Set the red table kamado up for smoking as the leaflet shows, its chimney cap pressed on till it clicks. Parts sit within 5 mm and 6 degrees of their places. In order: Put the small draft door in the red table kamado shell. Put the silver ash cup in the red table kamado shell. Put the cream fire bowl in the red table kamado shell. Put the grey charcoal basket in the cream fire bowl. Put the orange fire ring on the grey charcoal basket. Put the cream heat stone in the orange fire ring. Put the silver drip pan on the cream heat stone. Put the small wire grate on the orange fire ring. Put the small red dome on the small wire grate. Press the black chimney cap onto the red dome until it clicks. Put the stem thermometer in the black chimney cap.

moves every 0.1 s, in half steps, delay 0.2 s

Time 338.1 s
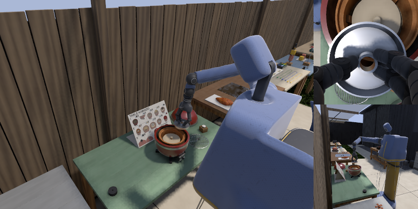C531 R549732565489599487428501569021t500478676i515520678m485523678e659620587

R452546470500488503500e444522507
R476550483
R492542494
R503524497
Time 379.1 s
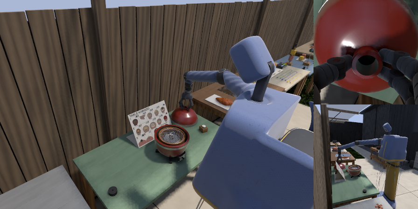C531 R579769683499600500412499547036t500470677i515530678m485528678e626644589

R501482494
R501480494
R501478494
hold
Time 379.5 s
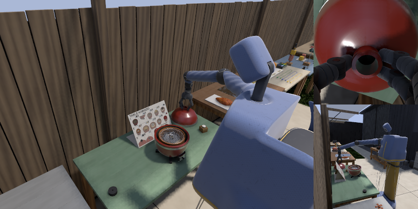C531 R579769683499600500412499547036t500470677i515529679m485528678e626643589

R501480494
hold
hold
hold
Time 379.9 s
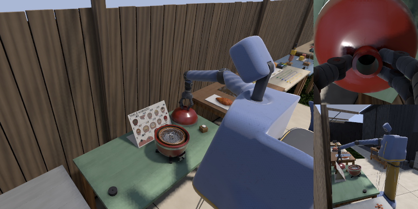C531 R578768683499600500411499546036t500470677i515530679m485528678e626643589

hold
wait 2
R502482493
R502478493
R501478494
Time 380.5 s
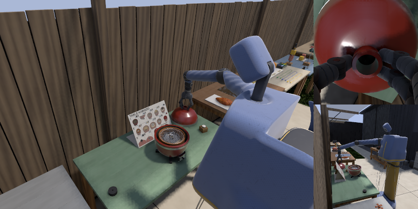C531 R578768683499600500411499546036t500470677i515530679m485528678e626643589

R501478494
R501478492
R502478493e473500499
R502478493
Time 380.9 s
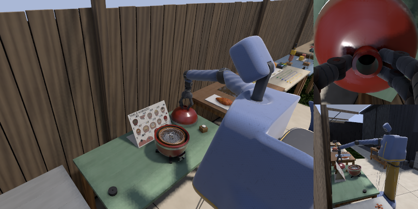C531 R578767683499600500411499546036t500470677i515530679m485528678e627641589

R501476494
R501478494
R501480494
R502482493
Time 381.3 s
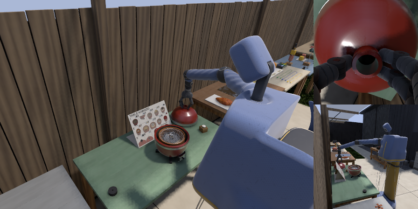C531 R578765683499600500411499546036t500470677i515530679m485528678e627640589

R502482493
hold
hold
hold
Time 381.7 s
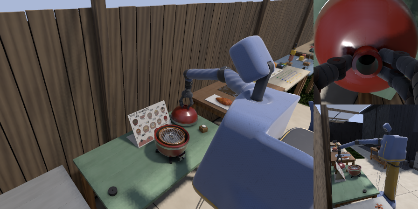C531 R578765683499600500411499546036t500470677i515530679m485528678e628639589

hold
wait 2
R502482493
R502480493
R501478494
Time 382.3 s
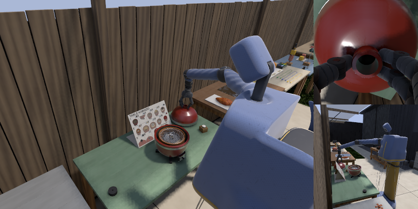C531 R578765683499600500411499546036t500470677i515530679m485528678e628639589

R501476494
R501476494
R502466493
R501464494
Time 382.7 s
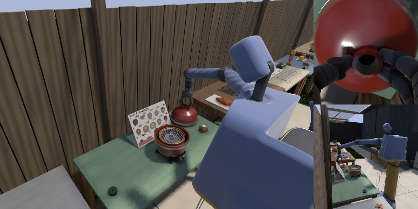C531 R578763683499600500411499546036t500470677i515530679m485528678e628638589

R501468494
R501476494
R501476494
R501476494
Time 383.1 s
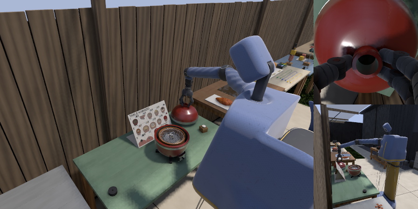C531 R579760683499600500411499546036t500470677i515530679m485528678e630636590

R501474494
R502474493
R502476493
R501476494
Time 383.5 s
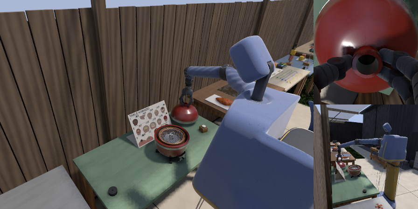C531 R579758683499600500411499546036t500470677i515530679m485528678e630635590

R501476494
R499474493
R501474494
R501474494
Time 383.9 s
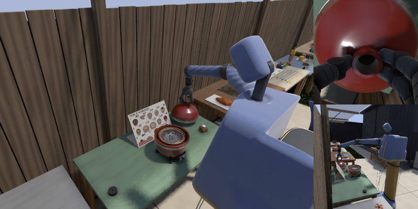C531 R579756683499600500411499546036t500470677i515530679m485528678e631634590

R501474494
R501474494
R501476494
R501476494
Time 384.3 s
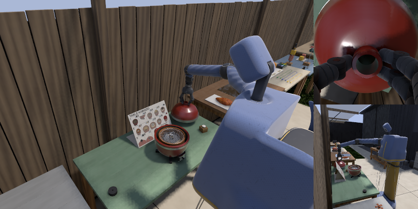C531 R579753683499600500411499546036t500470677i515530679m485528678e632633590

R502476493
R502476493
R503478495
R501478494
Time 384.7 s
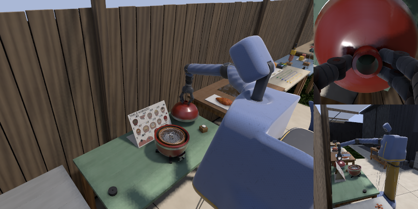C531 R579752683499600500411499546036t500470677i515530679m485528678e632632590

R501480494
R501482494
R501482494
hold
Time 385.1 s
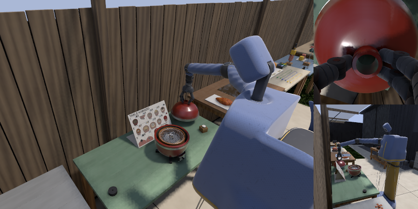C531 R579750683499600500411499546036t500470677i515530679m485528678e632631590

hold
hold
hold
hold
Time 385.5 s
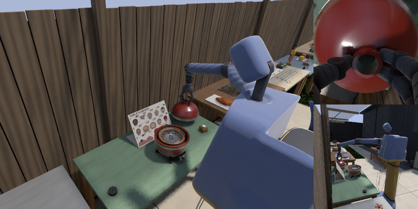C531 R579750683499600500411499546036t500470677i515530679m485528678e632631590

R502484493
R504482492
R504480492
R504480489
R504480486
R507478486
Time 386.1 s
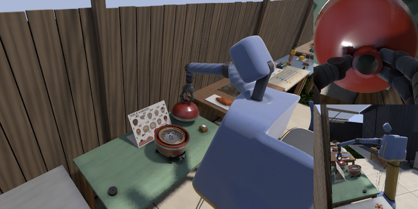C531 R579750682499600500411499546036t500470677i515530679m485528678e634630590

R509476485
R510474484
R509474482
R508474481
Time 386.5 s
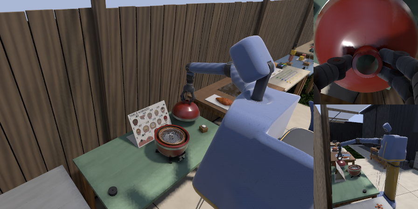C531 R581748680499600500411499546036t500470677i515530679m485528678e639629590

R509474480
R509474480
R508474481
R508472481
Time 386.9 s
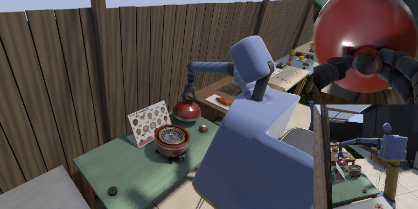C531 R583746677499600501411499546036t500470677i515530679m485528678e644627589

R509472480
R506472479e501490502
R506474479
R506472479
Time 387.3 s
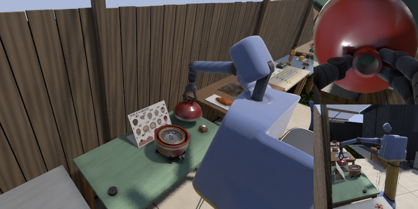C531 R584743673499600501411499546036t500470677i515530679m485528678e650625589

R506474479
R505472481
R505472481
R505472481
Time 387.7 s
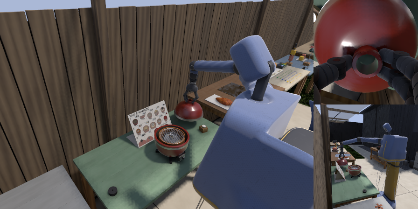C531 R586741670499600500411499546036t500470677i515530679m485528678e654623588

R504474479
R504474479
R504472479
R504472479
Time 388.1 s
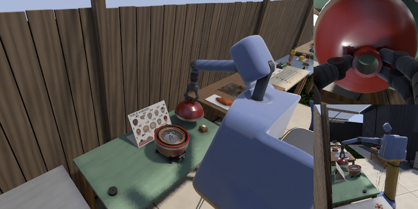C531 R586738667499600501411499546036t500470677i515530679m485528678e658622587

R504472479
R502474480e497476500
R502474480e493480501
R501470479e497490500
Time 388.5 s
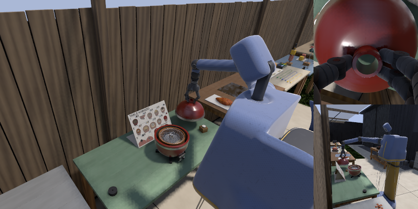C531 R587736662499600500411499546036t500470677i515530679m485528678e663619586

R504474479e502496499
R504474479
R501470479
R498472478
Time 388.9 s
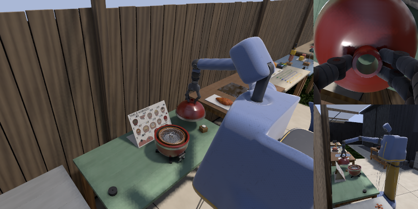C531 R588733659499600501411499546036t500470677i515530679m485528678e665617586

R499472480
R499472480
R499474480e496490501
R498474478e491486502
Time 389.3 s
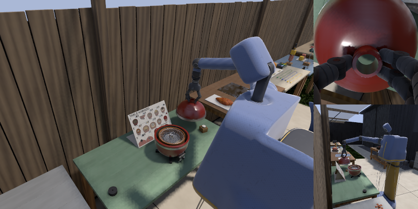C531 R588730655499600500411499546036t500470677i515530679m485528678e669616585

R498474478e497484500
R498474478e497488500
R498472478e496494501
R499472480e496496501
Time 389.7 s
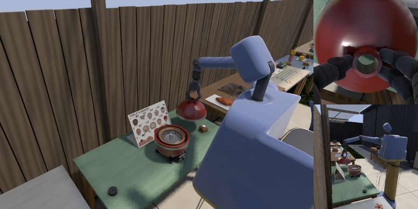C531 R588728652499600500411499546036t500470677i515530679m485528678e670613584

R498474481e496496501
R496474480e496496501
R498474478e500498500
R498474478e500498500
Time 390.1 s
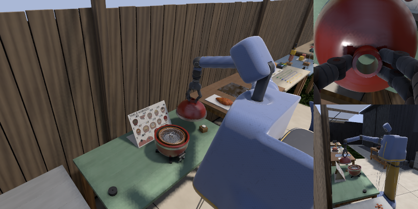C531 R587726648499600500411499546036t500470677i515530679m485528678e672611584

R498474478e500498500
R495472478e496496501
R496472480e496498501
R495472481e496498501
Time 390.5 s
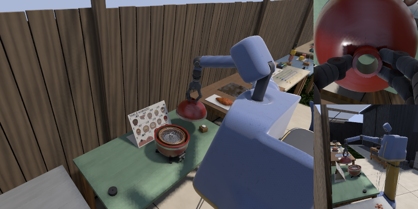C531 R587723644499600500411499546036t500470677i515530679m485528678e674611583

R494474479e496494501
R494474479e493486501
R495474478e494482499
R495474478e494484499
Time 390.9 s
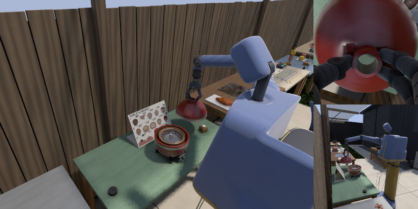C531 R585720640499600500411499546036t500470677i515530679m485528678e675608582

R495474481e493488501
R494474479e496494501
R494474479e496496501
R494474479e496498501
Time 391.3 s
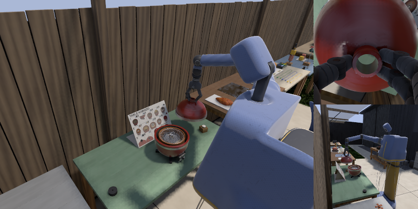C531 R584718636499600500411499546036t500470677i515530679m485528678e676606582

R494474479e496498501
R494474479e496496501
R493474482e496498501
R495476484e496498501
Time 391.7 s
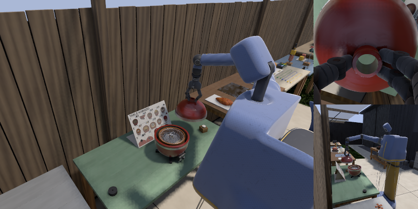C531 R583716633499600500411499546036t500470677i515530679m485528678e677605581

R495478484e496498501
R496478485e496496501
R497478487e496496501
R497480490e494500502
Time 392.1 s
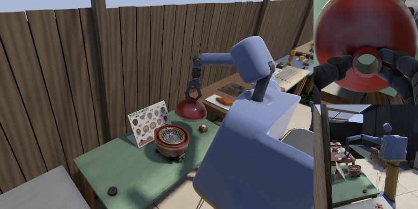C531 R582714630499600500411499546036t500470677i515530679m485528678e677604581

R498484491e494502502
R499484493e494502502
Re496498501
hold
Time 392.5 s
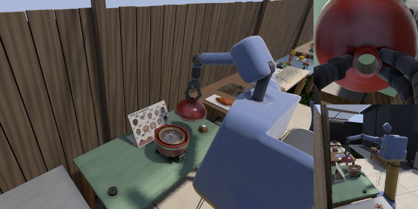C531 R581713629499600500411499546036t500470677i515530679m485528678e677604581

hold
hold
hold
hold
hold
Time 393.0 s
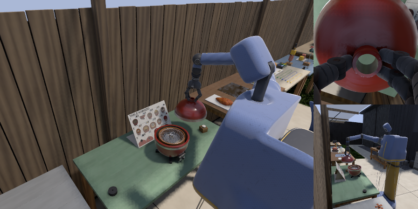C531 R581713629499600500411499546036t500470677i515530679m485528678e677604581

R497484497
hold
hold
hold
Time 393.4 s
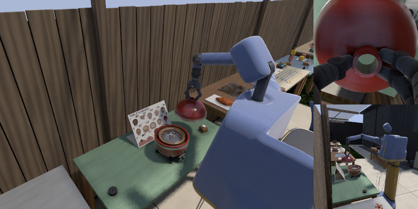C531 R581713629499600500411499546036t500470677i515530679m485528678e677604581

hold
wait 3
R499484493
R497484490
R496484488
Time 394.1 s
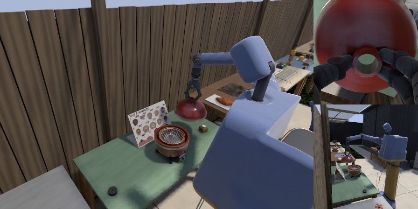C531 R581713629499600500411499546036t500470677i515530679m485528678e677604581

R494484489
R494484489
R494484487
R493484485
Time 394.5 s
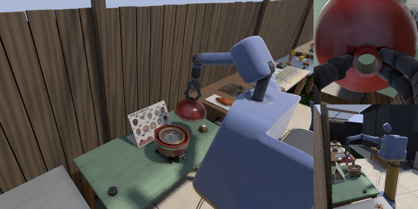C531 R580713627499600500411499546036t500470677i515530679m485528678e676604581

R493482485
R492482484
R490484482
R490484482
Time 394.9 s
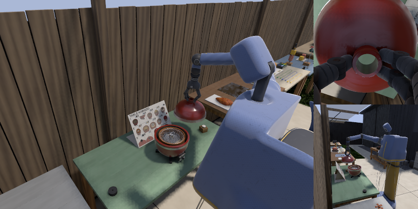C531 R578712625499600500411499546036t500470677i515530679m485528678e676603581

R492482484
R492482484e493490501
R492484484e490484500
R492482484e490484500
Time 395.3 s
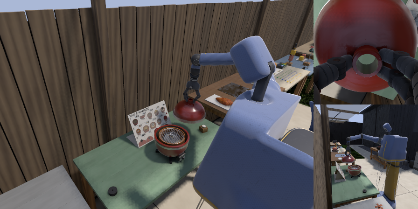C531 R576712622499600500411499546036t500470677i515530679m485528678e675603581

R492482484e490486500
R492482484e490488500
R490484482e491498502
R492482481e496498501
